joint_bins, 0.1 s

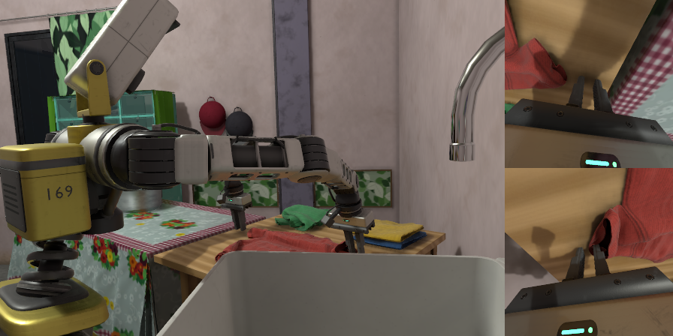R joints 86 22 -112 46 -81 56 -159, 649 -229 22, 27 2 -96, -6 100 0, 18. L joints 73 23 -76 47 70 -77 28, 623 226 21, 15 1 -99, -7 100 0, 18. Torso joints 305. Base. Camera -309 -838 400, 68 72 -12, 72 -69 -5

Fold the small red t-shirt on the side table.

128 129 129 126 129 128 124 41 128 130 129 127 128 128 125 42 128 128 128 128
